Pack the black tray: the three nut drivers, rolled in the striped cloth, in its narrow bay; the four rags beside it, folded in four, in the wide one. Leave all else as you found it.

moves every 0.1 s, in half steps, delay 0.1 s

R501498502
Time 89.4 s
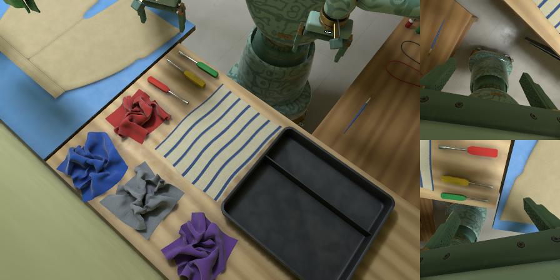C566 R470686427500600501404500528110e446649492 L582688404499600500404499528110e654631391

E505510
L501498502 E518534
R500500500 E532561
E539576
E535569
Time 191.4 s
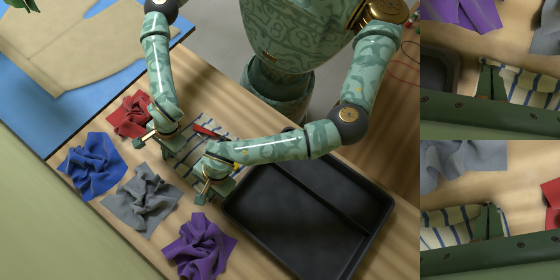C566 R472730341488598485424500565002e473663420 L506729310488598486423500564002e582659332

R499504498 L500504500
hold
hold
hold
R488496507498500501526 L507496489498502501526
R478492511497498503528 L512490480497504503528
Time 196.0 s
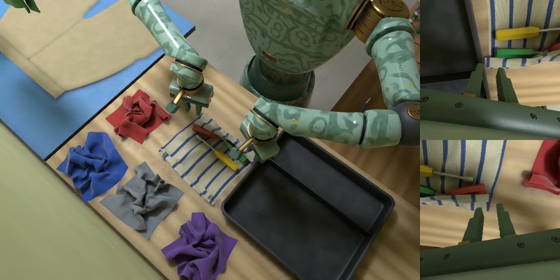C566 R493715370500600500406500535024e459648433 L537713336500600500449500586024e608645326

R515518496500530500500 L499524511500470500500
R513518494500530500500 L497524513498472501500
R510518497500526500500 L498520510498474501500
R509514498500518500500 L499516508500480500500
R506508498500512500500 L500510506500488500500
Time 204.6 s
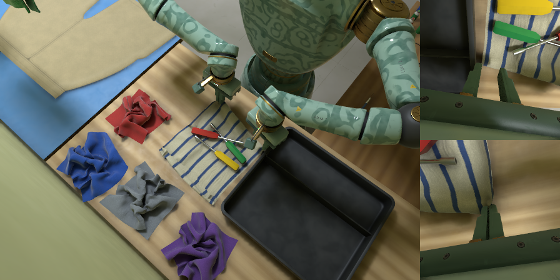C566 R513729388500600500423500564002e461649431 L544719347500600500436500577029e611646326

R503508503 L497534500
R503508503 L497532500500500500500
R501508502 L500528500
R501508502 L500520500
L501514502
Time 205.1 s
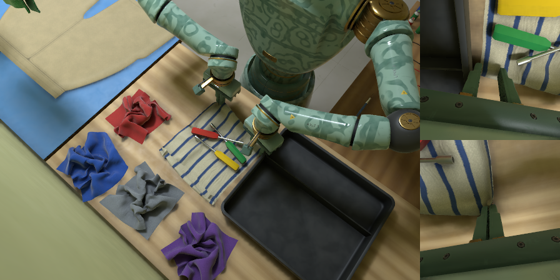C566 R514731389500600500423500564002e461651431 L543728347500600500436500577029e609652325

R501502502 L501506502
L501502502500500500497
hold
R500498500
hold
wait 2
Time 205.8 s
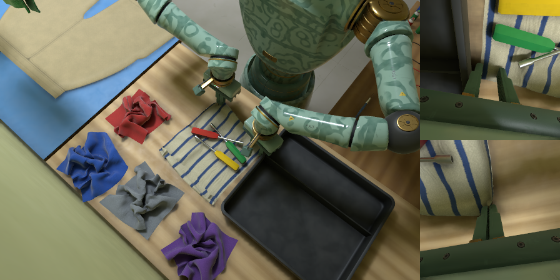C566 R514731389500600500423500564002e461651431 L543730347500600500436500577026e609653325

L500498500500500500503
R501502502 L500500500
R501504502 L501502502
R500504500 L501504502500500500497
R500504500
L500502500
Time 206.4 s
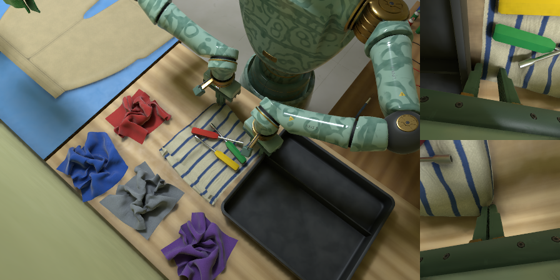C566 R514732389500600500423500564002e461652430 L543730347500600500436500577026e609654325

R500504503 L503504503
R502504506 L505504506
R505504512 L509504514
R507504515 L513502518500500500503
R508502519 L515502521
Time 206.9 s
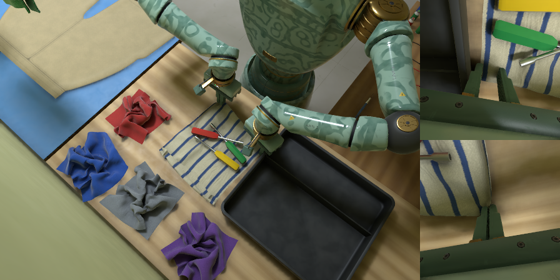C566 R514732390500600499423500564002e461651431 L544731349500600500436500577026e610654325

R510502521 L515502521
R510504521 L516502523502500499497
R510504521 L516502523
R510502521 L516502523500500500500
R510502521 L518502524
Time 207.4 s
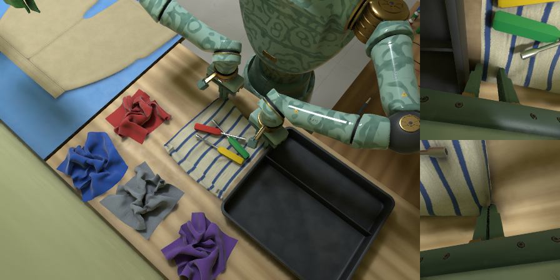C566 R517732394500600499423500564002e461651431 L548731354500600501436499577026e611654325

R510504521 L516502526
R510504521 L516502526
R508504522 L516502523502500499503
R510504521 L515502521
R509504516 L513502518500500500497
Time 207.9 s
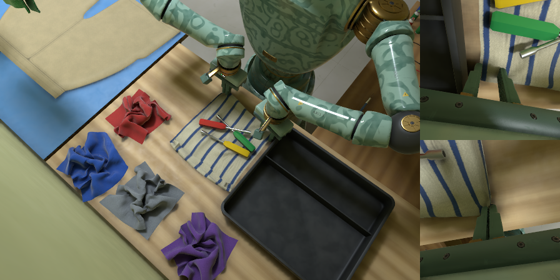C566 R519732400500600499423500564002e461650431 L552731360500600500436499577029e612654325

R506502513 L510502515
R505502512 L509502511
hold
hold
L501502502
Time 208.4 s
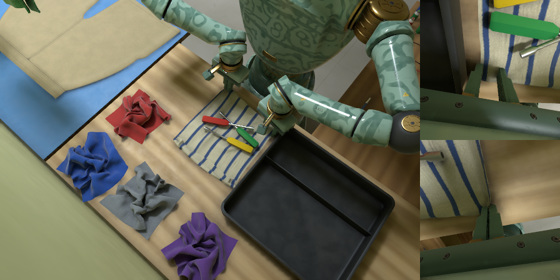C566 R520732402500600499423500564002e461650431 L554731363499600500436500577026e612654325

L501502502500500500503
hold
hold
L501502502502500499497
R500504503500500500510
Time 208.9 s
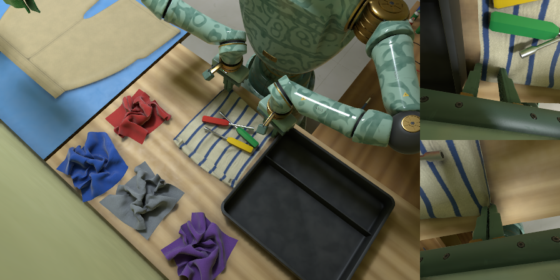C566 R520732402500600499423500564002e461650431 L554731363499600500436500577026e612654325

R498504504500500500506
R494504505500500500504
R492504506
R492504506502500499513
R494504508 L501502502500500500503
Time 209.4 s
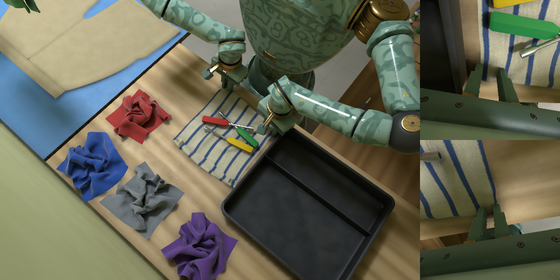C566 R519732403500600499423500564013e460650432 L554731363500600501436499577026e612654325

R494504508501500502508
R492504506
R492504506500502500507 L502502499500500500497
R492504506
R492504506 L501502502
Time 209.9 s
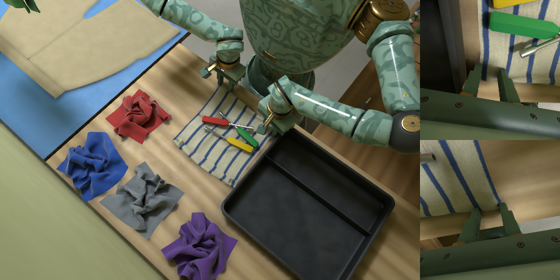C566 R518732404500600499423500564033e458650434 L554731363499600501436499577026e612654325

hold
R498504504
hold
hold
L502502499500500500503
hold
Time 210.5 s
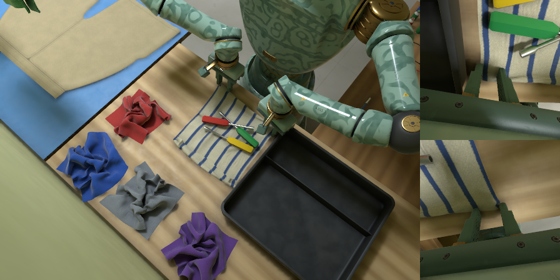C566 R517732404500600499424500564033e458650435 L554731363499600501436499577029e612654325

hold
L501502502
hold
R500494503502496499500 L500492500
R497478503502488499500 L502472499499504498500
R496460501500480500503 L500454497499510498500
R496452501500472500503 L500444494499516498500
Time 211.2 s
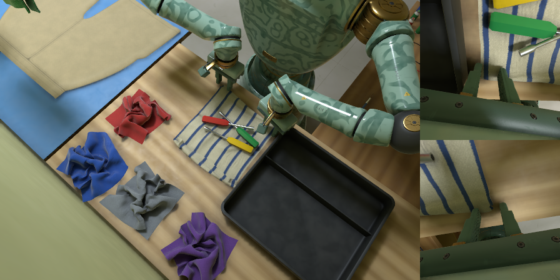C566 R517730405500600500421500561034e458648435 L554728363500600500437500578029e612652325

R493456498501466502500 L502450493500520500503
R492466496501464502500 L502466493502526499500
R492474496500464500500 L501476492502530499500
R489478496500464500500 L501480492500530500500
R489480496500464500500 L502480490500528500500
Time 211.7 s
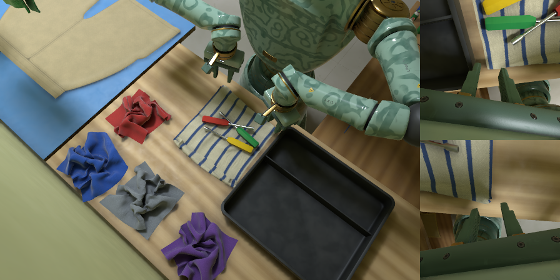C566 R515719404500600500406500534037e456642439 L554717361500600500456500590032e615645326

R491482495500466500500 L504482489500528500500
R488484495500466500500 L504484489500530500503
R488484495500464500500 L505484488500530500500
R488484495500464500500 L505486488500528500500
R488486495498466501500e492512509 L505488488500528500500
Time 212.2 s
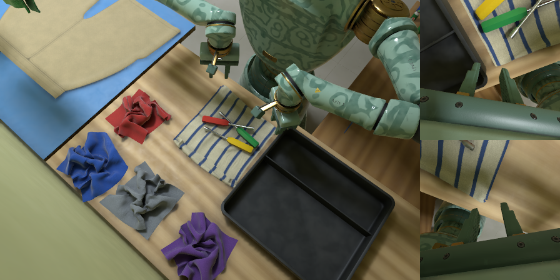C566 R512714402500600501400500499037e454641442 L555712358500600500483500599035e619644326

R486486493498466501500e491512511 L507488486499530498500
R484488493500464500500e493506511 L507488486500530500500
R484488493500464500500e493506511 L508488485500528500500
R486490493500466500500 L510490484500528500500
R485490492500466500503 L509492482500530500503
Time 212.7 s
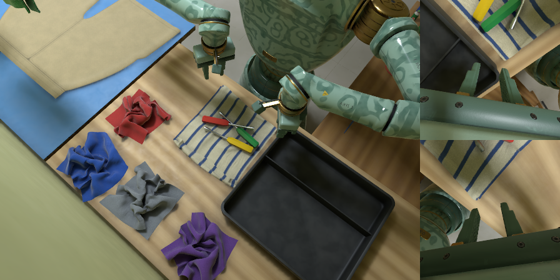C566 R508711401500600501406500466037e452644445 L557709354500600500511500599035e624645326

R481492490498464501500 L509494482502530499500
R482492491498464501500 L509494482502528499500
R479494491500466500500 L510494481500530500500
R480496488500466500500 L512496480500530500500
R480496488498464501500 L512496480500528500500
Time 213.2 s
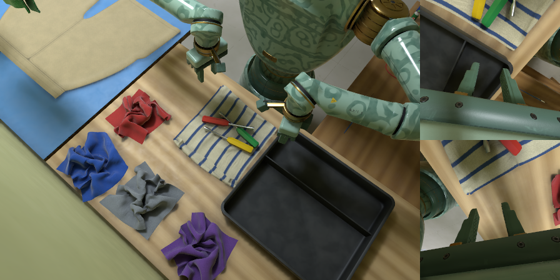C566 R502709398500600501425501434040e451647447 L560707348500600501542499591038e629647327

R481496490498466501500 L512496480500526500503
R481496490500470500500 L512498480500526500500
R482498491500474500500 L509498482500522500500
R488500495498482501500 L508498488498516501500
R493500498498490501500 L505500493497510500500
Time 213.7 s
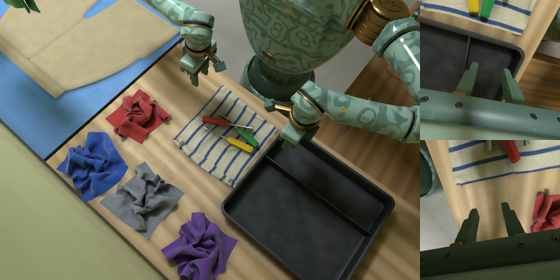C566 R497708395500600501448501415040e450650449 L562706342500600501562499578041e634649328

hold
R500498500
hold
hold
R511502488500496500500
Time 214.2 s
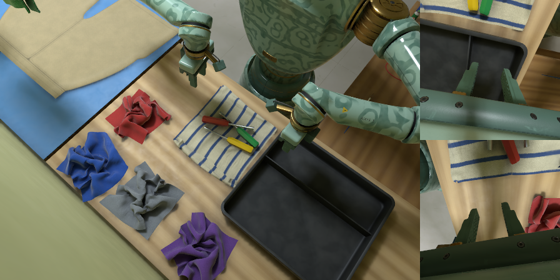C566 R496708394500600501450500413040e450650449 L563706342501600500564500577041e634649328

R521504475499492498496
R529508463499490498500
R535514455500488500500
R535518452500486500500
R533522449499486498496
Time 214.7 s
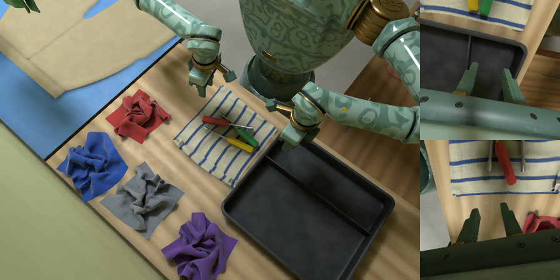C566 R503711385500600501458501409036e454652440 L563706342501600499564500577041e634649328

R531526450497486500500
R528530453497486500500
R524532457499488498500
R519532463498492501500
R512526474498494501500e521530482
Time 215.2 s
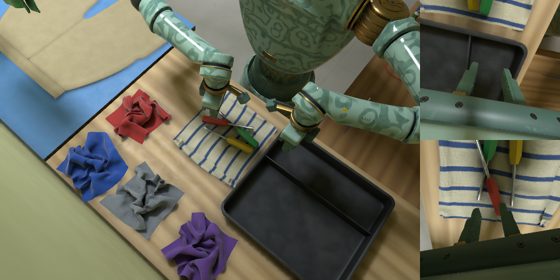C566 R511720371500600501470501405032e465660426 L563706342501600499564500577041e634649328

R507518484
R504508492499498498500
hold
hold
hold
R495504504498498501500
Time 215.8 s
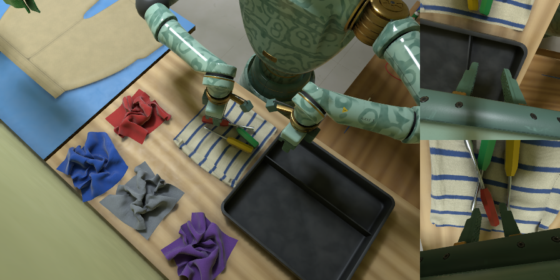C566 R512722369501600500472500404032e467664425 L563706342501600500564500577041e634649328

R490508506498498501496
R490514506
R490522503498498501500
R494524502
R498522501
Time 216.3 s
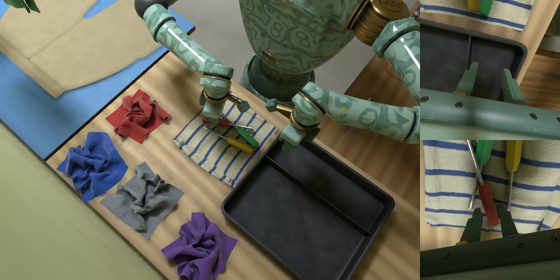C566 R509726370500600499474499403028e466666427 L563706342501600500564500577041e634649328

R501516502
R501512502
hold
hold
hold
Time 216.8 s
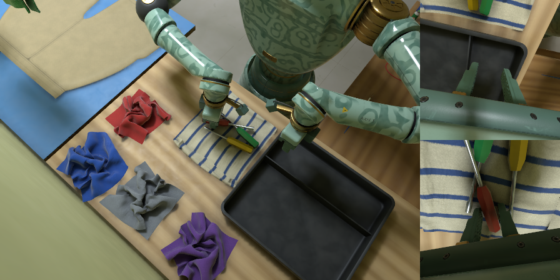C566 R509730370500600499474499403028e466669427 L563706342501600500564500577041e634649328

R500498500500500500479
hold
hold
hold
hold
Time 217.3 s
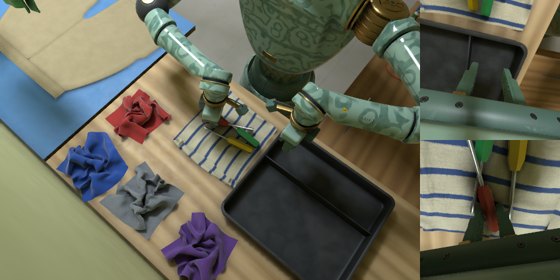C566 R509730370500600499474499403023e466669427 L563706342501600500564500577041e634649328

hold
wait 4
R501482502 L496498501501500502505
R500464503 L488500505501500502520
R498450504503500500500 L478504508
R495442504503504500500 L466506510500500500507
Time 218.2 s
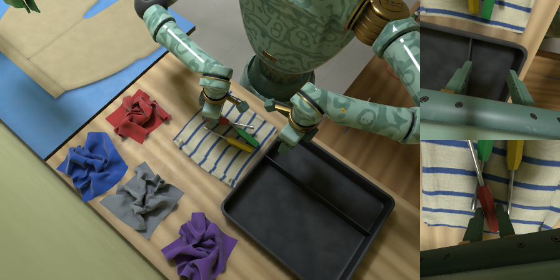C566 R509723370500600500474500403023e465664427 L560707342500600500564500577061e631649327

R490452506501514502500 L456510513
R484470509503526503500 L449516517500500500506
R473482512503530503500 L444522521
R468486514503530503500 L443526522500500500505
R465488514503528503500 L442528525
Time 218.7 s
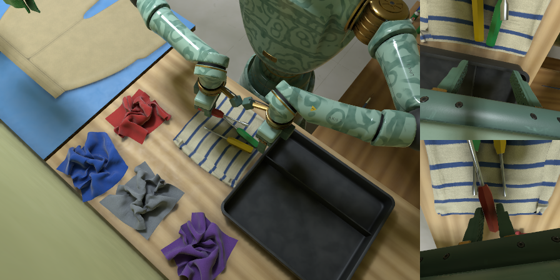C566 R503715372497600502453500412023e462655429 L546712347501600501564499577079e614651325

R463490515503524503500 L444528524500500503504
R463494515501520502500 L447528521
R465498514501518502500 L453526521
R475498511501514502500 L464518517
R485498507501508502500 L478512511
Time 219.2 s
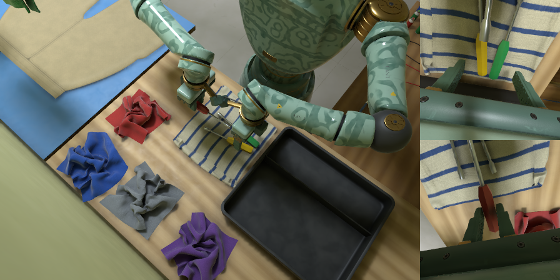C566 R494714376496600504437500422023e458653435 L532720353500600501564499577083e599655327

R493498504 L491506505
hold
L500498500
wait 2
L497504505
L492510509500500500497
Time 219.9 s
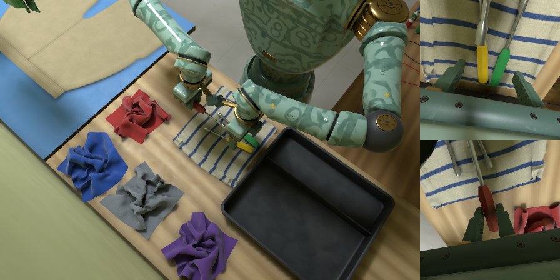C566 R492714376496600504436500423023e457652435 L531720353500600501564500577083e598656327

L488518510499498498500
L489526509
L494528505
L500528503
L501522502
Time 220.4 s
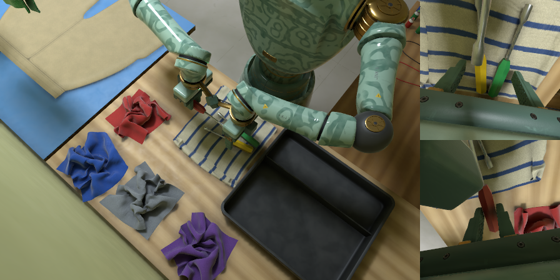C566 R492714376496600504436500423023e457652435 L528726355501600500563499577080e594659328

L501512502
L501506502
hold
L500498500
hold
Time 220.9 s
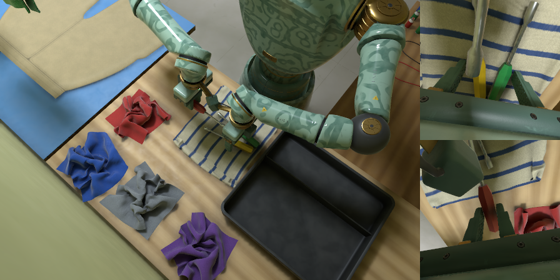C566 R492714376496600504436500423023e457652435 L528730355500600500563500577080e594662328

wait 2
L501500502500500500496
hold
L500498500500500500497
L500498500
L501498502498500501496
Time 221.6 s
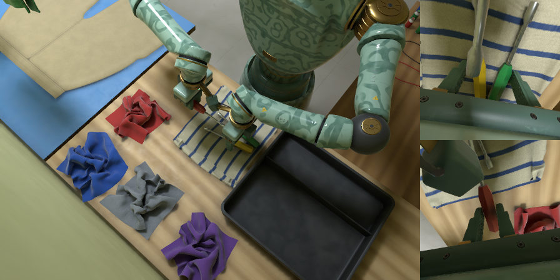C566 R492714376496600504436500423023e457652435 L528730355500600500563500577073e594662328

hold
hold
hold
L500500500500500500496
hold
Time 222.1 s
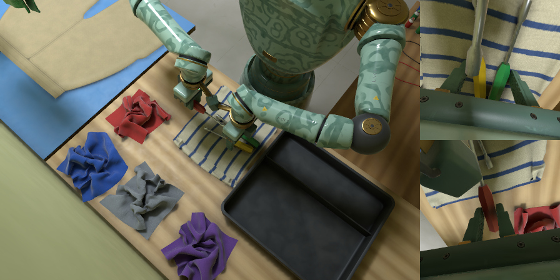C566 R492714376496600504436500423023e457652435 L528730355500600500563500577065e594662328

L500498503500500500496
hold
L500498500500500500496
hold
hold
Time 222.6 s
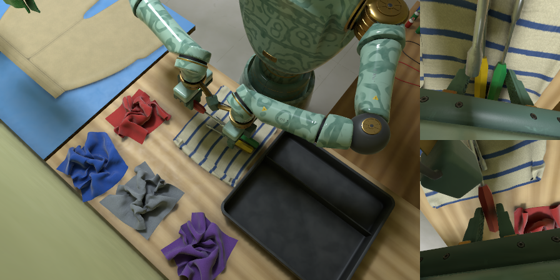C566 R492714376496600504436500423023e457652435 L528730355500600500563500577057e594662328

L501500502
L501500502500500500496
hold
L500498500500500500497
hold
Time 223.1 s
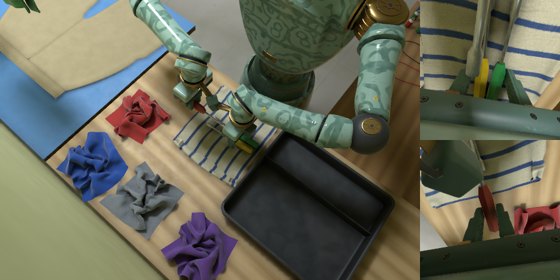C566 R492714376496600504436500423023e457652435 L528730355500600500563500577053e594662328

L501498502500500500496
hold
L501500502500500500496
hold
L500498500500500500496
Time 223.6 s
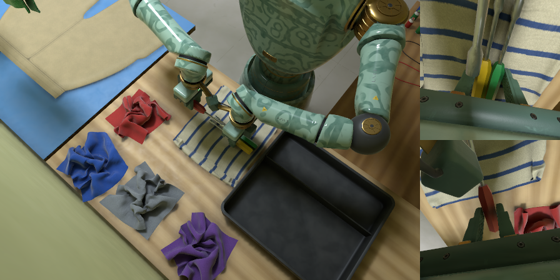C566 R492714376496600504436500423023e457652435 L528730355500600500563500577042e594662328

hold
L500498500500500500496
hold
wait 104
L500492500
L499486498
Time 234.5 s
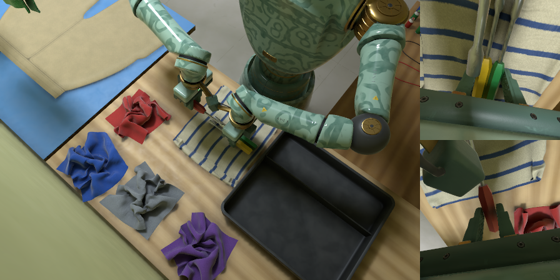C566 R492714376496600504436500423023e457652435 L528730355500600500563500577041e594662328

L495482497
L491480495498498501500
L487486490
L481494487500502500500
L480498485
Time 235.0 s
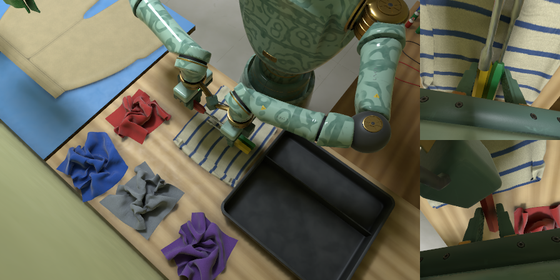C566 R492714376496600504436500423023e457652435 L525726353500600500563500578041e592659328

L480498485
L481500484
L483502486
L488510489500502500500
L492516494
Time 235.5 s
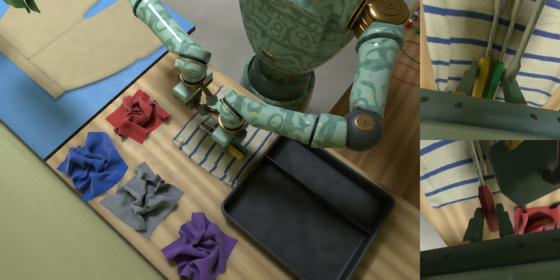C566 R492714376496600504436500423023e457652435 L520727349500600500564500577041e589661329

L496514498
L499508498
hold
hold
hold
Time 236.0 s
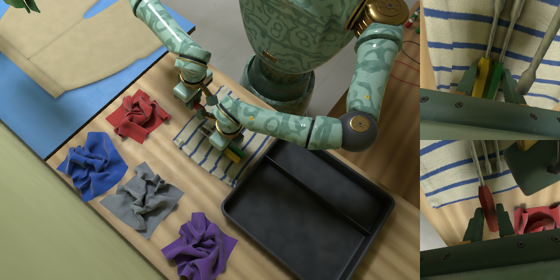C566 R492714376496600504436500423023e457652435 L519730348500600500564500577041e588663330

L501498502500500500510
L501498502500500500508
hold
hold
hold
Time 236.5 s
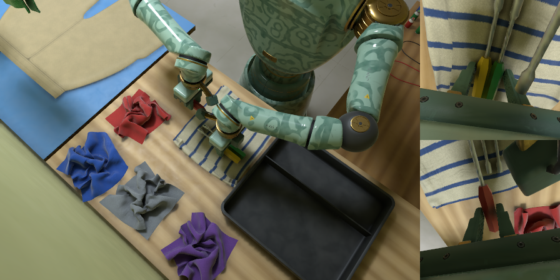C566 R492714376496600504436500423023e457652435 L519730348500600500564500577049e588662330

hold
R505498493 L500486500
R508500485500502500500 L500470500
R512504480 L503456497498500501500
R516508476498500501500 L506450495498498501495
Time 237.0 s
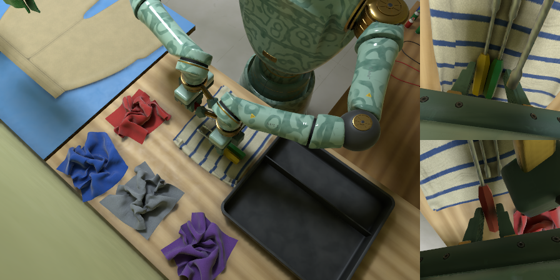C566 R494714373496600504435501424023e459653433 L519724348500600500564500577049e589659329

R520508470 L509450489500490500500
R522510471 L513456478500480500495
R519512473 L516466466500476500500
R518512477 L516474457500476500496
R517510483 L517480449499476498500
